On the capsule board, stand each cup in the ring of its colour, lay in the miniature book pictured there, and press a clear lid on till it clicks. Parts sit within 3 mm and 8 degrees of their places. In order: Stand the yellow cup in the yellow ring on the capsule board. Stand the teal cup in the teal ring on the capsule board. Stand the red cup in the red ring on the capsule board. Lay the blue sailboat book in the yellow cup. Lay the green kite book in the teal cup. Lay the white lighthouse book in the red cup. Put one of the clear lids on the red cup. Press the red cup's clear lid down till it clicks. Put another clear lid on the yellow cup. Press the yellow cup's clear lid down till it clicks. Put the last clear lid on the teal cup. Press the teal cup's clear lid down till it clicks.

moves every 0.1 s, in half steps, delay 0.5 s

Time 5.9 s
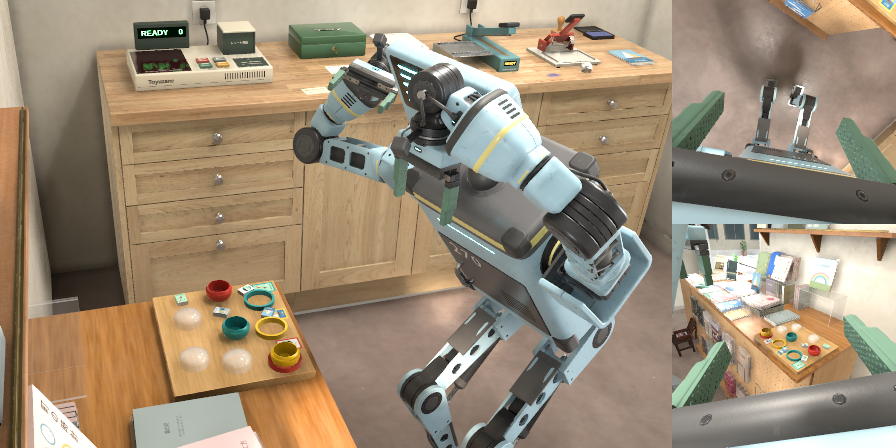C529 R518651652464506407409473533110e497710721 L545661548499600501441499581110e602644513

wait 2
R498498499
R494498498498498496500
R490496497498496493500
R486494495497494490500e491502486
R481494491498494489500e486504482
R478492489497492488500e485508479
R473492486496492485500e485506477
R470492483496490482500e483508473
R465492480497490480500e480510470
R461492472495488479500e480508466
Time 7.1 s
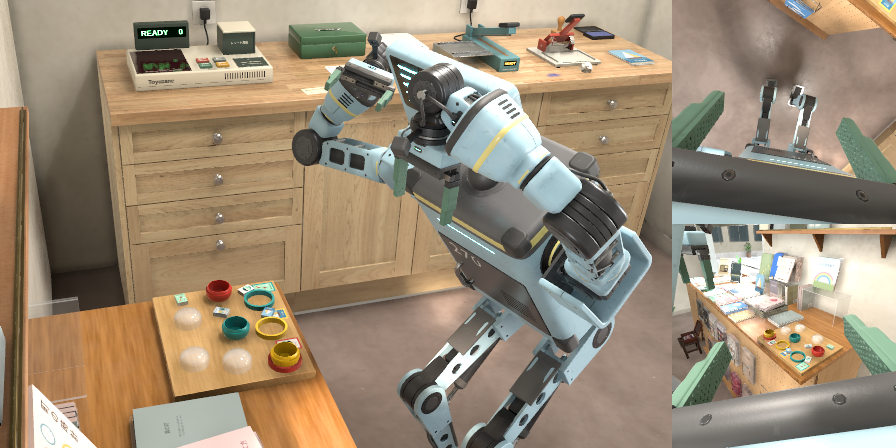C529 R516650651467507406408478531110e495711720 L545661548499600501441499581110e602644513

R459494465497488478500e478510462
R456496458499488474500e476506455
R455498453501486476500e475504449
R455502443502486474500e476504448
R455504433504486474500e476502445
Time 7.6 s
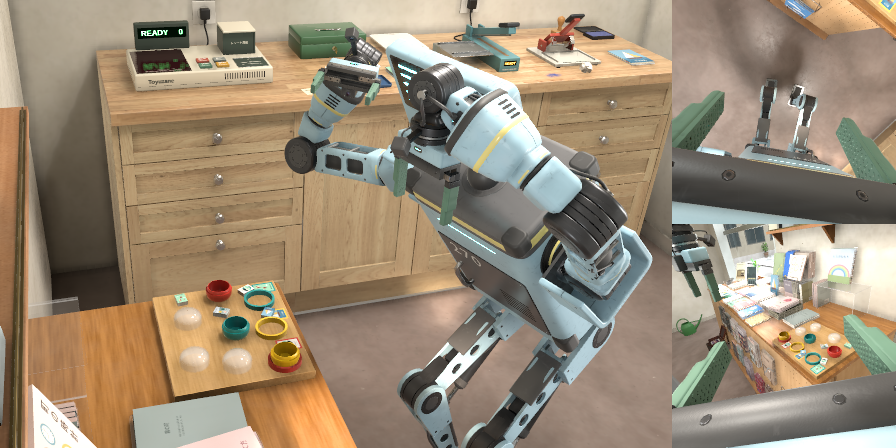C529 R507647646477508403403495522110e490714711 L545662547499600501441499581110e602644513

R458508422506486475500e479496445
R461514412509488474500e479498440
R466520404511488475500e480494436
R471524397514488478500e481492434
R477530389518490479500
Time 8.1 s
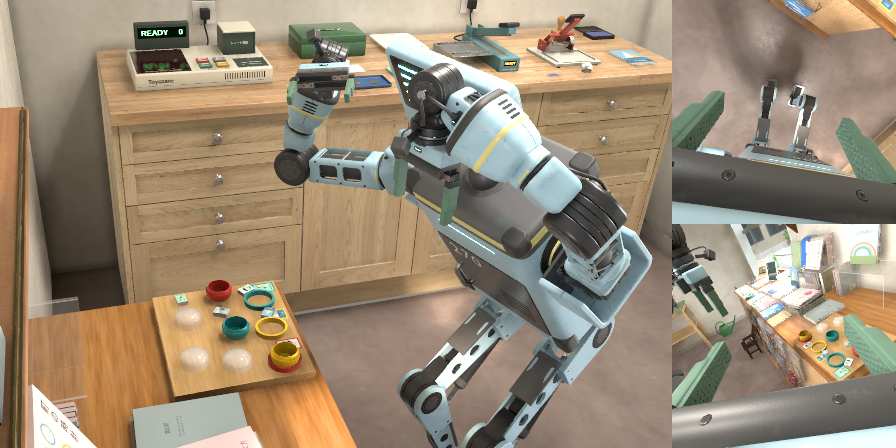C529 R495647633493512401402519509110e483715698 L545661548499600501441499581110e602644513

R486536383520490480500
R495542382520492483500
R501548380522494487500e494480434
R507554382527494490500e497474436
R512560385528496493500e500472436
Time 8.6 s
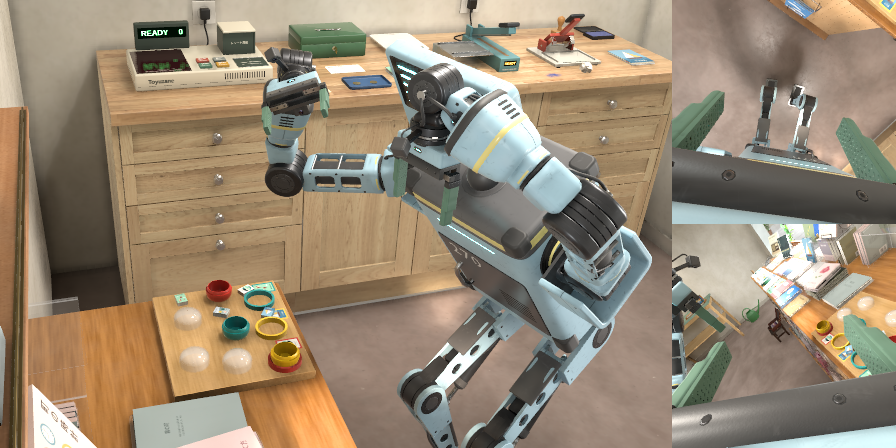C529 R486651607509523403408540501110e478713680 L545661548499600501441499581110e602645513

R519566390528498496500e503472435
R521570394530500500500e506470438
R521572404529502504500e509468437
R521574411528504506500e512472439
R518574421527504507500e514472443
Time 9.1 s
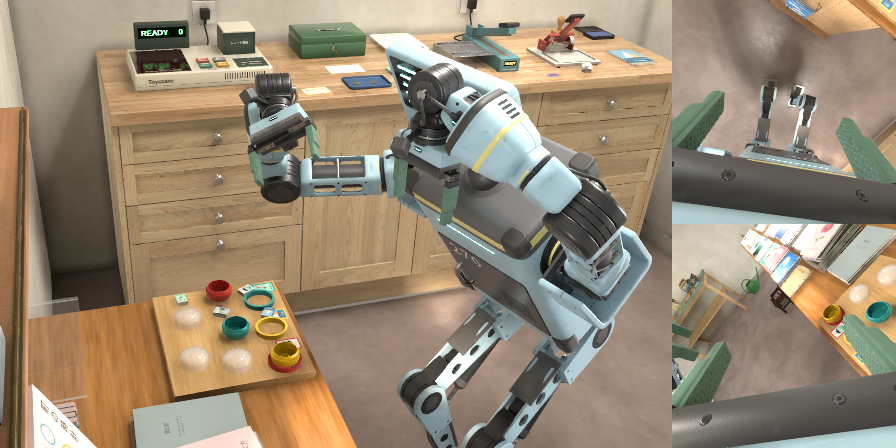C529 R485662578520540411414551504110e477708665 L545661548499600501441499581110e602644513

R515572432526506512500e516470447
R511570441527506514500e518472451
R506568448524506515500e519470454
R500562456523508517500e519472457
R496556465520508517500e518474461
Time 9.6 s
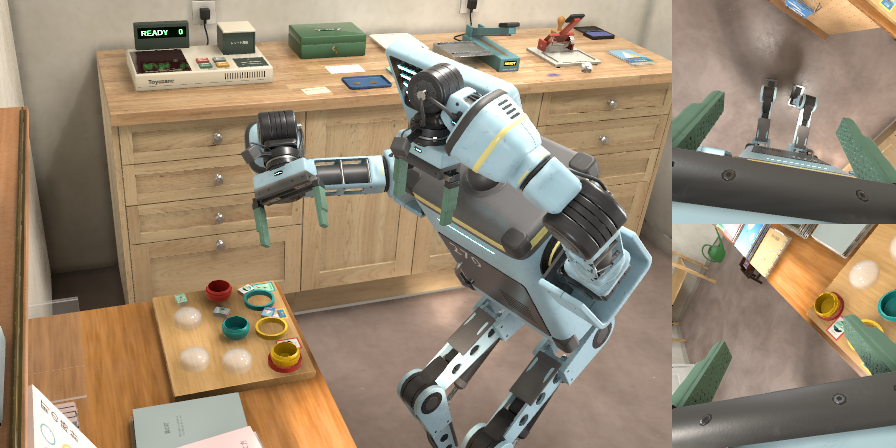C529 R490681550519563425414548518110e479700647 L545661547499600501441499581110e602645513

R494550471517508517500e519476464
R491542476516506519500e518478471
R489536482514506518500e517480473
R486534485511506515500e514482481
R487524488509506514500
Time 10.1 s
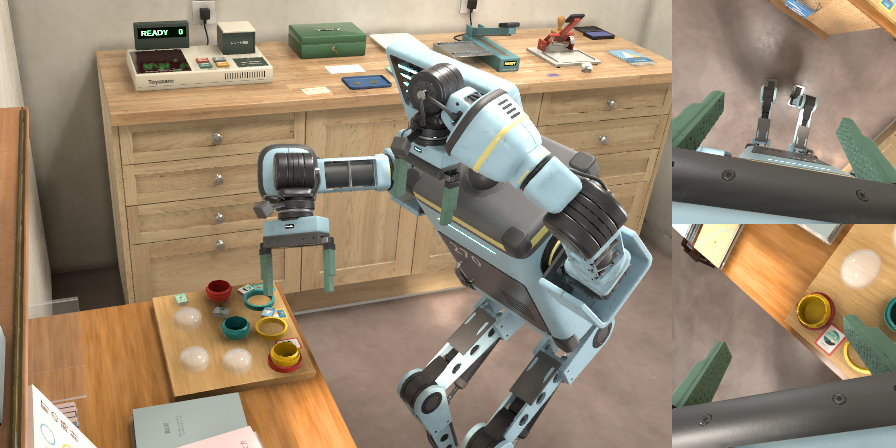C529 R492701533504582443411529535110e484691632 L545662547499600501441499581110e602645513

R488520493509506511500
R490516493507504510500
R491512496506502509500e508488493
R494508498504502505500
hold
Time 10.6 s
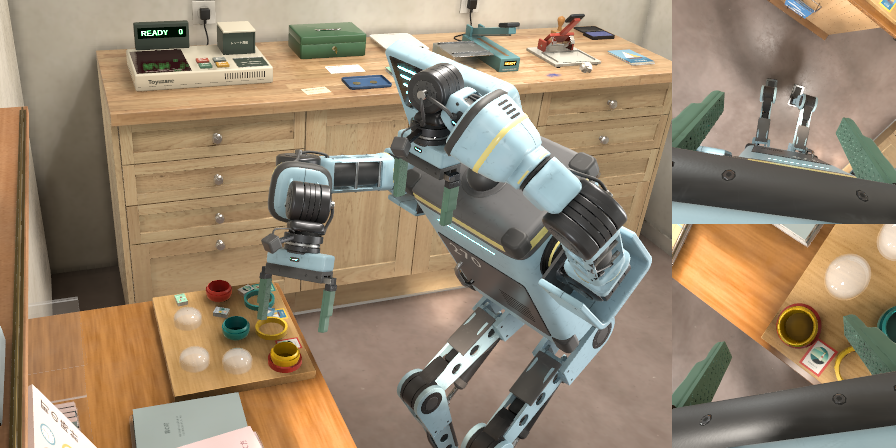C529 R489712527488588454410509543110e489686625 L545661548499600501441499581110e602644513

hold
R500502500500500500460
R500512497500500500460
R502522497500500500461
R501528498
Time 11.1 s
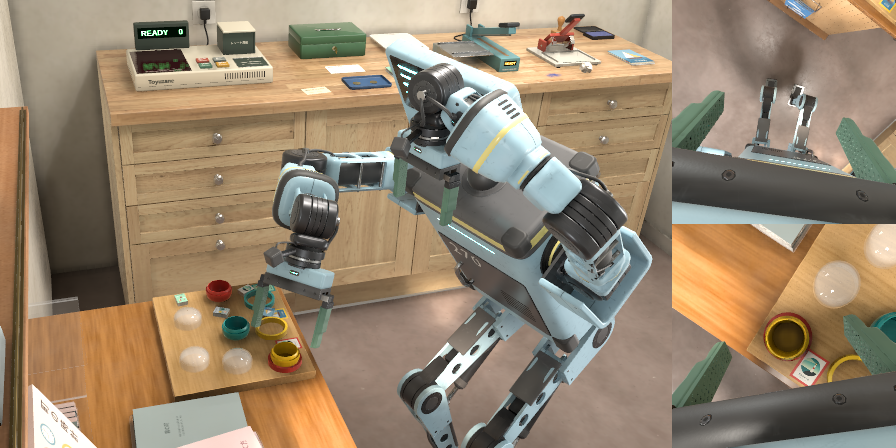C529 R487715526480589460411500546110e491684623 L545661547499600501441499581110e602644513

R500528500
R500528500
R500526500
R500520500
R500512500
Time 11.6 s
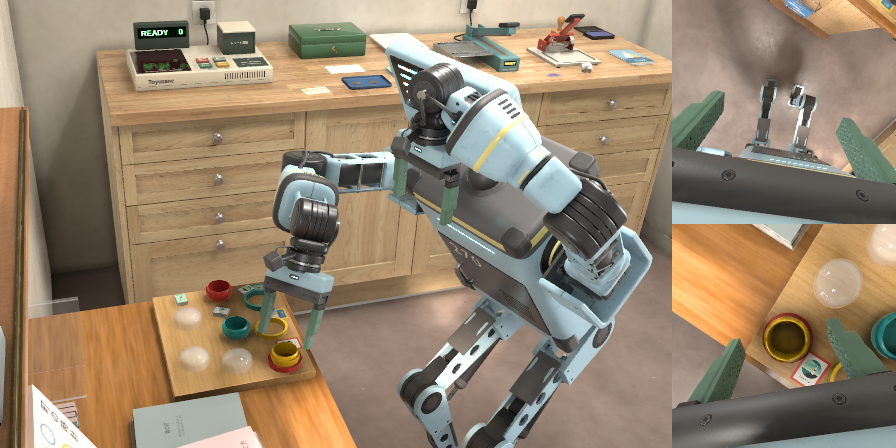C529 R487717526480589460411500546073e491686623 L545661548499600501441499581110e602644513

hold
hold
hold
R500500500500500500497
hold
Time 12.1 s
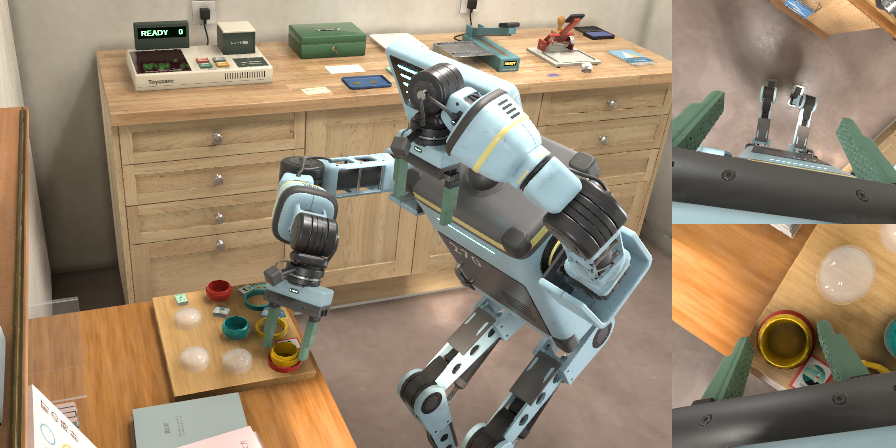C529 R486724526480589460411500546063e490689623 L545661548499600501441499581110e602644513

R500500500500500500497
hold
R500500500500500500497
hold
R500500500500500500497
hold
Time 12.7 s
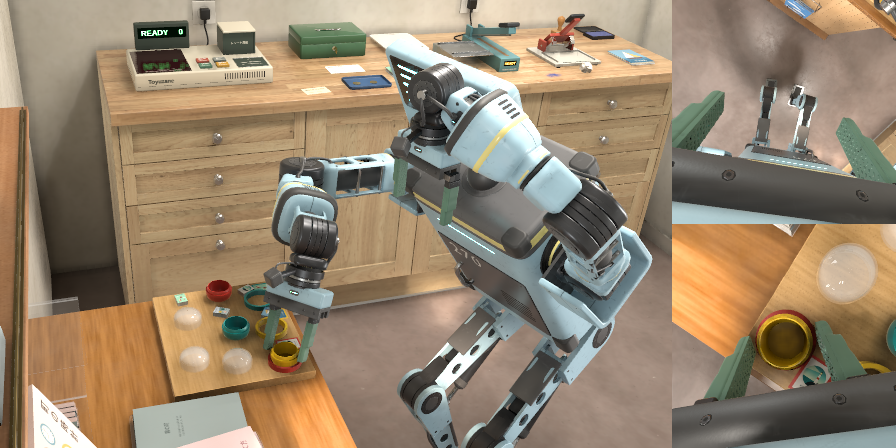C529 R486725526480589460411500546056e490690623 L545661548499600501441499581110e602644513

R500500500500500500497
hold
hold
hold
R499482504498502499500
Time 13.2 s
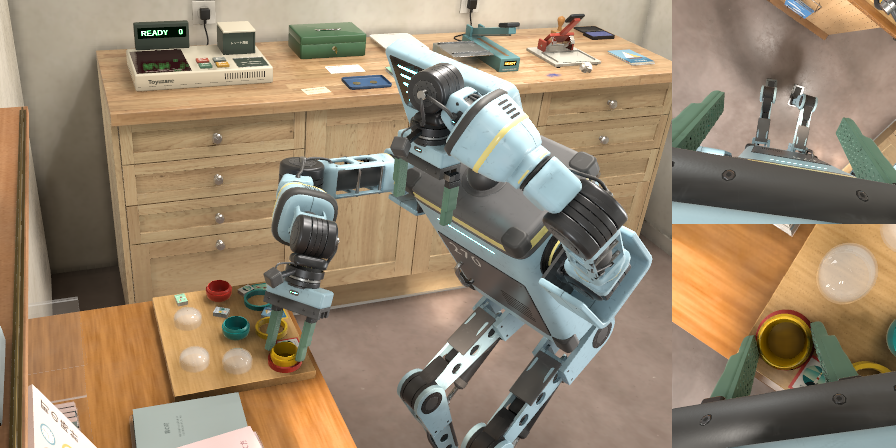C529 R486725526480589460411500546051e490690623 L545661548499600501441499581110e602644513

R496464512
R486462539500506500500
R477474565502512501500
R472488579500514500500
R474500580500512500500
R477508565501510498500
R484510545501506498500
R493508522
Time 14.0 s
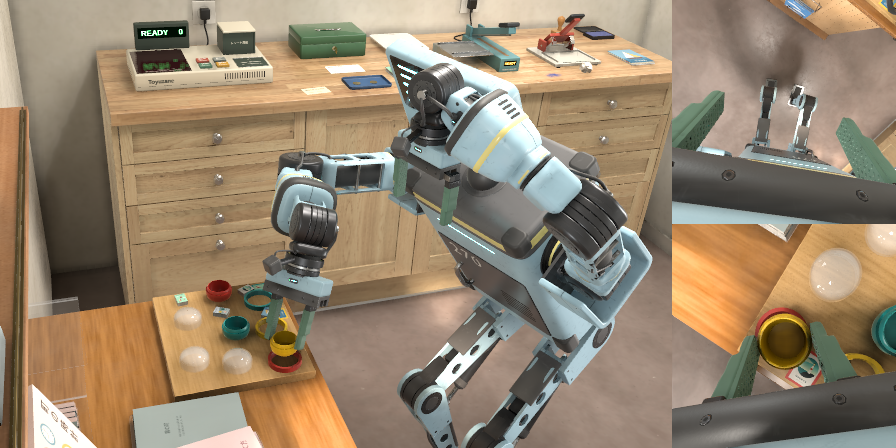C529 R485719529479589460412501548050e488687626 L545661547499600501441499581110e602644513

hold
R500500500
hold
R500502500
R498512499
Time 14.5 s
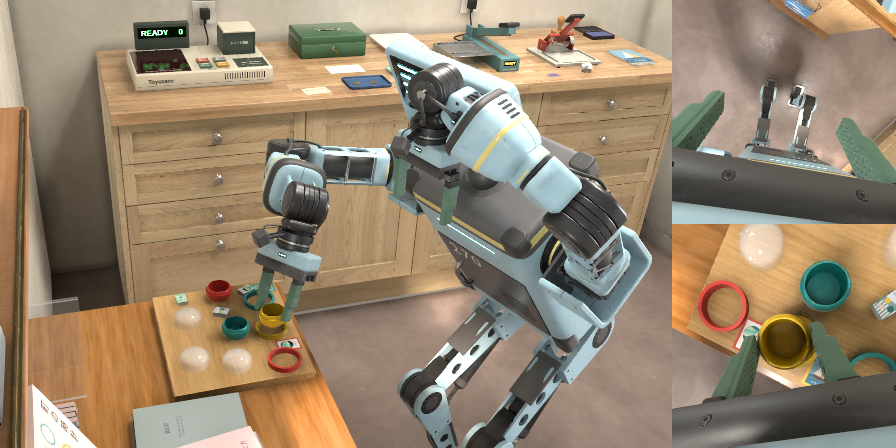C529 R479719547475589462418501557050e481687642 L545661548499600501441499581110e602644513

R498522499
R497524500
R499520502
R500514500
R501508498500500500509
hold
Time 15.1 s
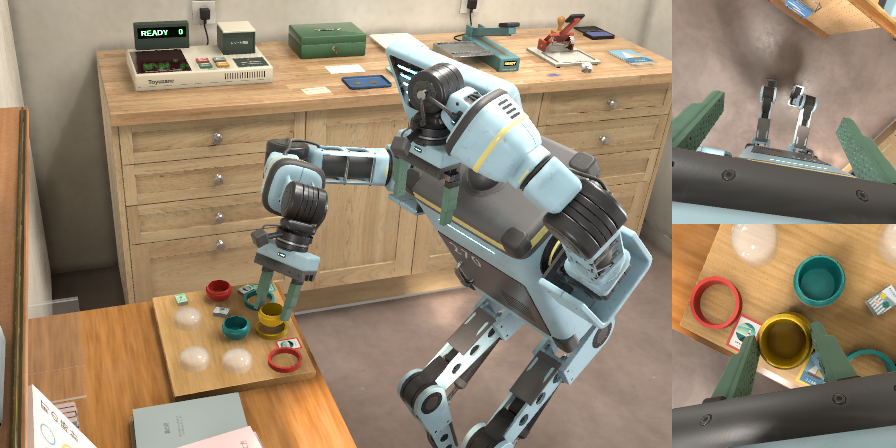C529 R479721548475589462418501557050e480689643 L545661548499600501441499581110e602644513

hold
hold
hold
hold
R499480502
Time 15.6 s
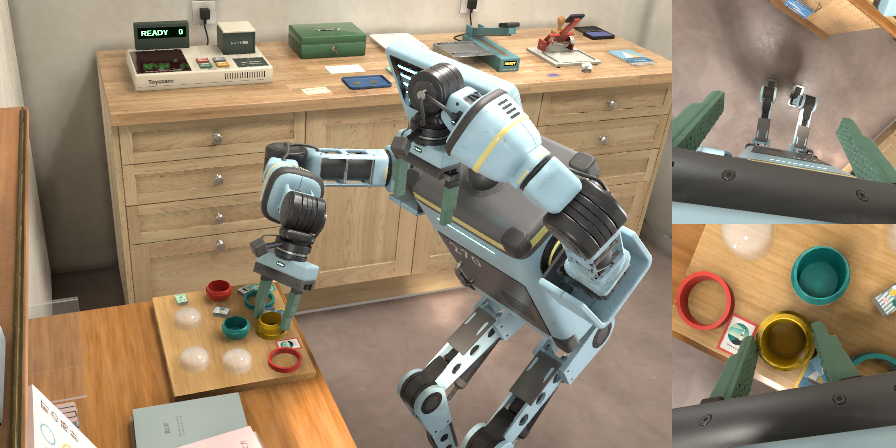C529 R479725548475589463418501557059e480691644 L545661548499600501441499581110e602644513

R496458499e505470496
R479444495500504500500e508466493
R459444488500506500504
R440472484503508500500
R433502480503508500500
R446526485501506498500
R464530491500504500500
R482518497
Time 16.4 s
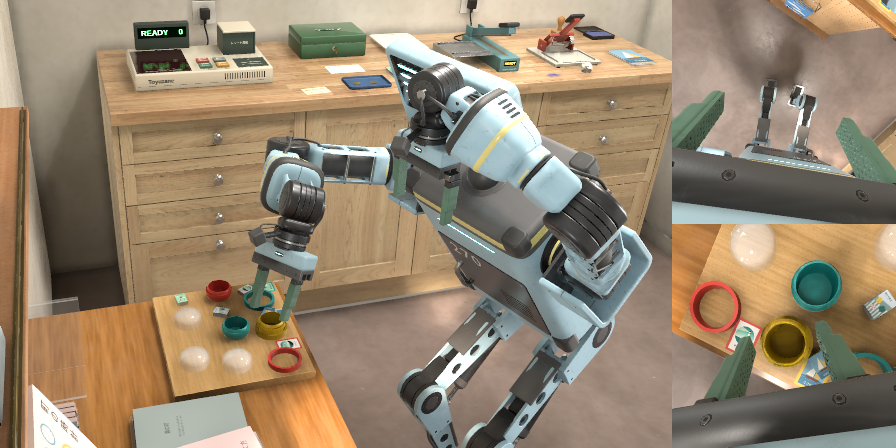C529 R477717548475589463418501558059e481686643 L545661548499600501441499581110e602644513

hold
hold
hold
R503516500
R503530500
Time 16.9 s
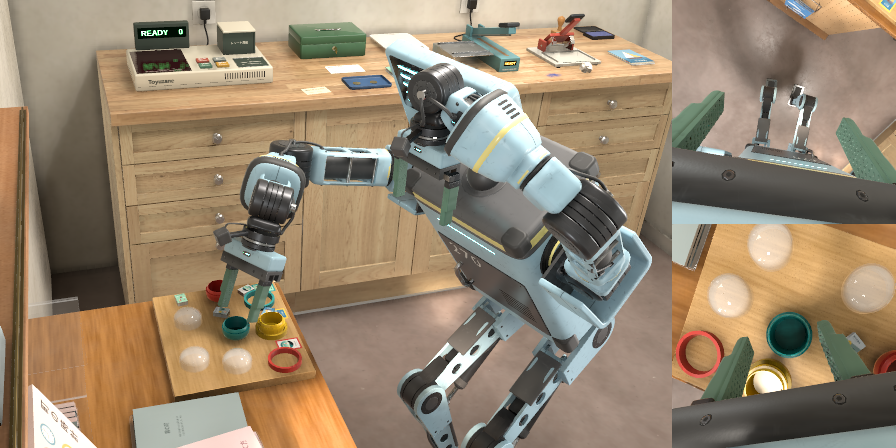C529 R462718544474590466422501562063e483687638 L545661548499600501441499581110e602644513

R501532498
R500520500500500500497
R500512500
R500506500500500500497
hold
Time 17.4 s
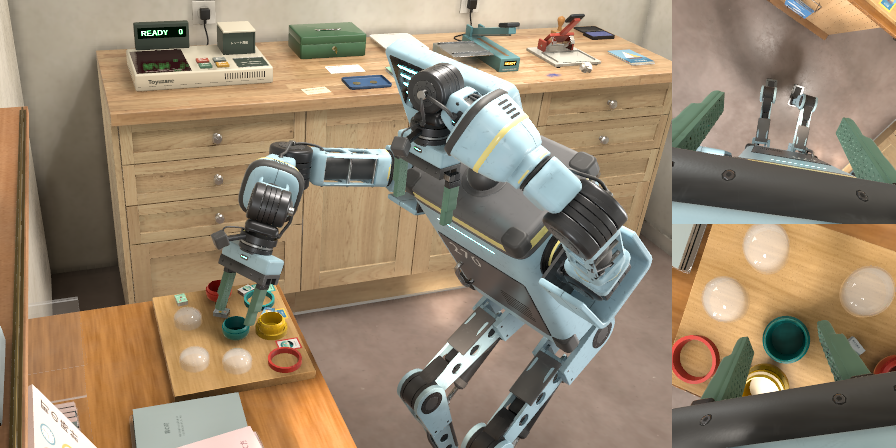C529 R463720544473590466422501562063e482689638 L545661548499600501441499581110e602644513

R500502500500500500497
hold
R500500500500500500497
hold
R500498500500500500497
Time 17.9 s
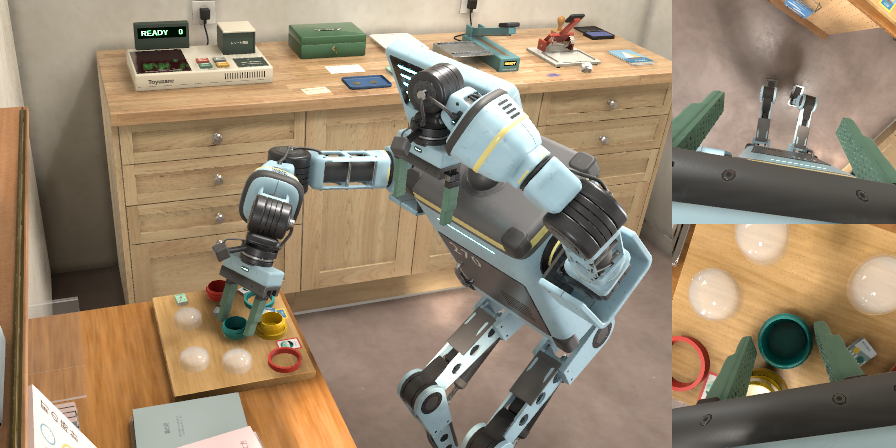C529 R462725544473590466422501562057e482690638 L545661548499600501441499581110e602644513

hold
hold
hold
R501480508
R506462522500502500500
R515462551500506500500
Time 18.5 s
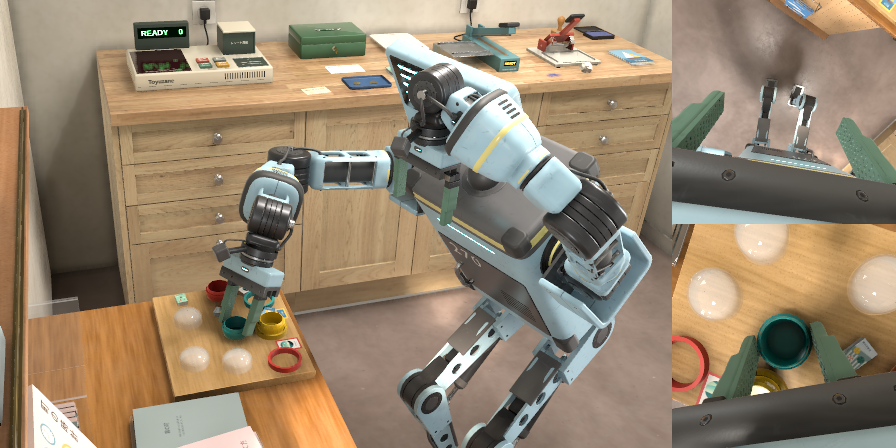C529 R462725544473590466422501562050e482690638 L545661548499600501441499581110e602644513

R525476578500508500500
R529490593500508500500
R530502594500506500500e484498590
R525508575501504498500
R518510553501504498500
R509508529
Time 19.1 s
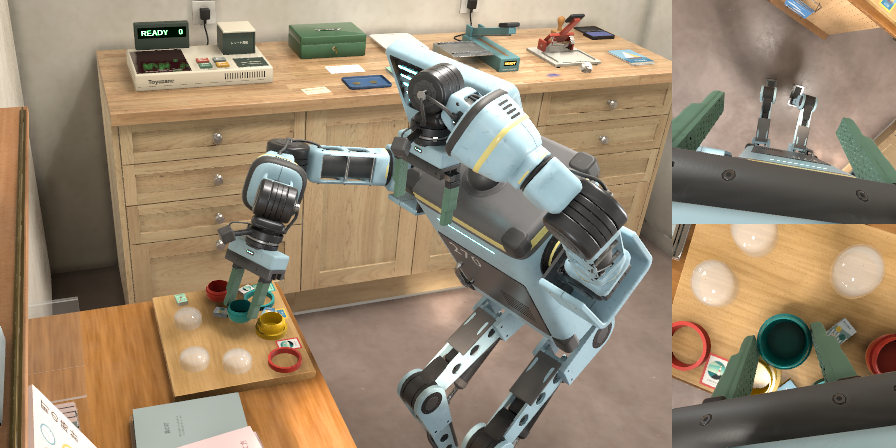C529 R466718554472590466424501565051e480687647 L545661547499600501441499581110e602644513

hold
hold
hold
R500512500
R498524499
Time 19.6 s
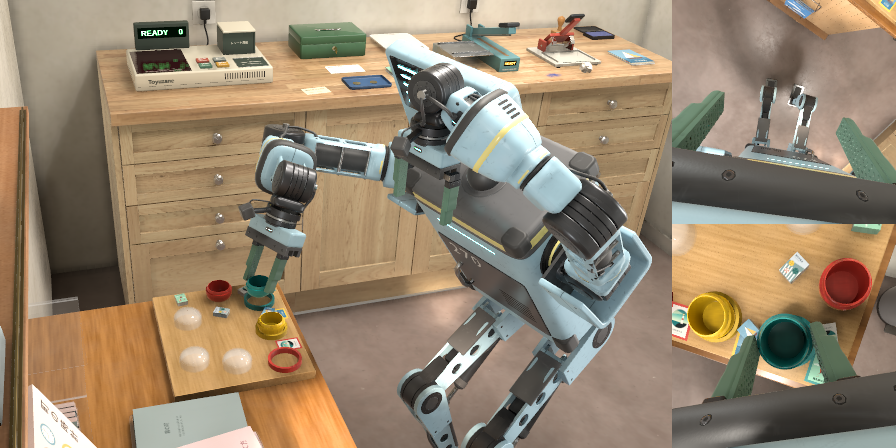C529 R471719571470590467427501568050e477687664 L545661548499600501441499581110e602644513

R498526499
R500522500
R500512500
R500506500500500500510
R500504500
hold
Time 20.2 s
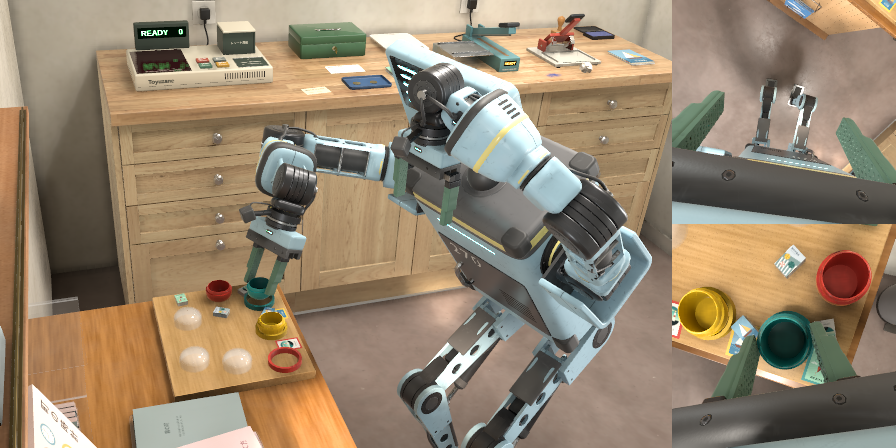C529 R471722571471590468427501568050e477689664 L545661548499600501441499581110e602644513

hold
hold
hold
R500476500
R494454501
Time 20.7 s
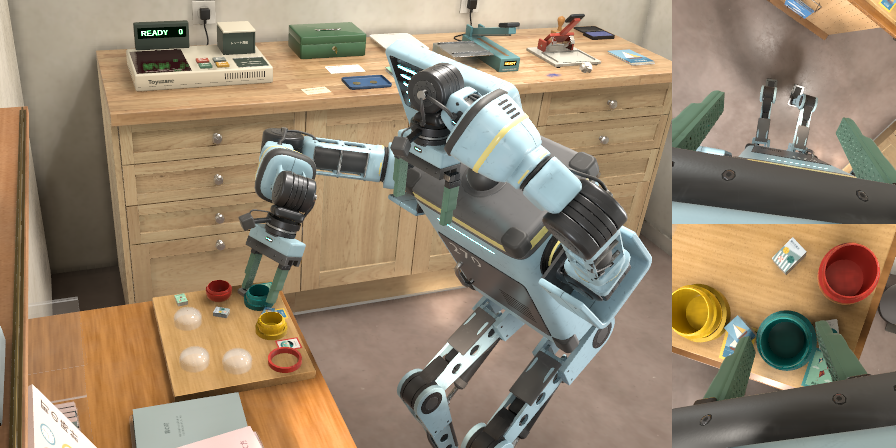C529 R471725571471590468427501568060e477690664 L545661548499600501441499581110e602644513

R473440503500506500500
R446444505499510502503
R424472509499514502500
R417508511499514502500
R433528510499510502500e497508510
R456530505499506502500
R479518502
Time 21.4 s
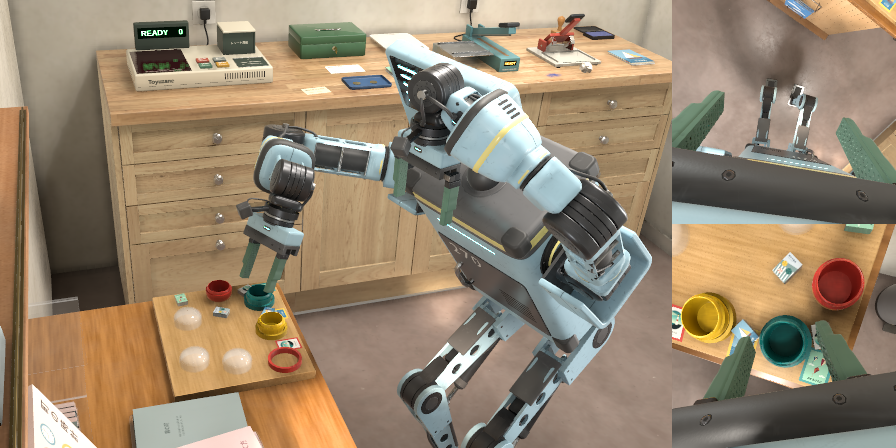C529 R467715572470590468429501570060e477686663 L545661548499600501441499581110e602644513

hold
hold
hold
R502514501
R502528501
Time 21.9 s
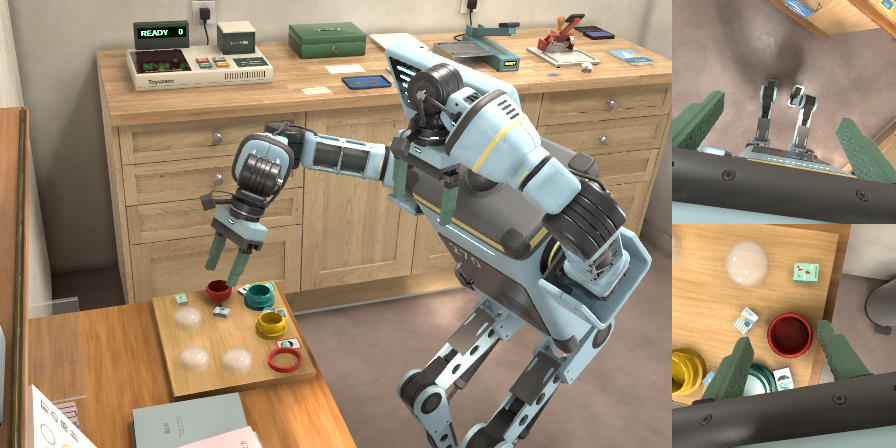C529 R451718574466589470435501576063e477688664 L545661548499600501441499581110e602645513

R502530501
R503524500500500500497
R501514498
R500506500500500500497
R500502500
R500502500500500500497
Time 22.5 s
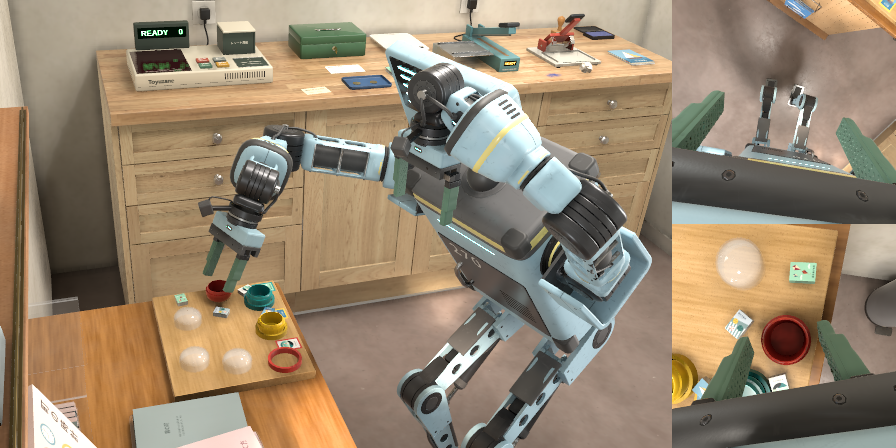C529 R450722574466589470436501577063e477690665 L545661548499600501441499581110e602645513

hold
R500500500500500500497
hold
R500500500500500500497
hold
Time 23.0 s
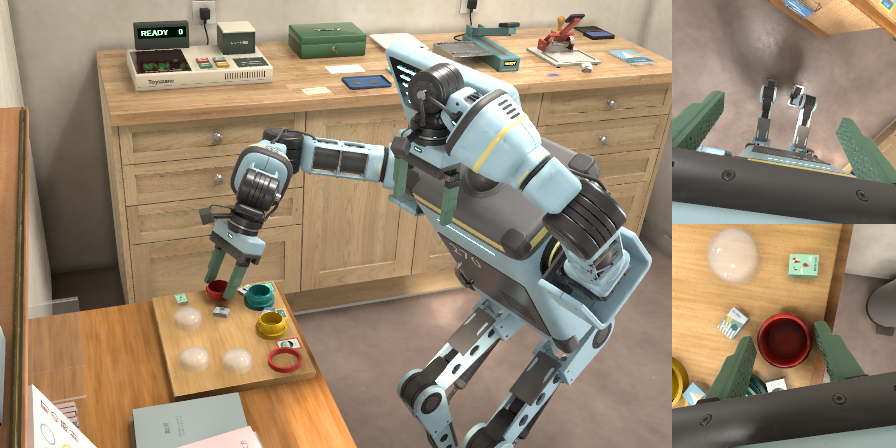C529 R451725574466589470436501576058e477691665 L545661548499600501441499581110e602645513

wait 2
R504478495
R509456487500498500500
R527448463500494500500
R545456439500490500500
R554470423500488500500
R559484419500488500500
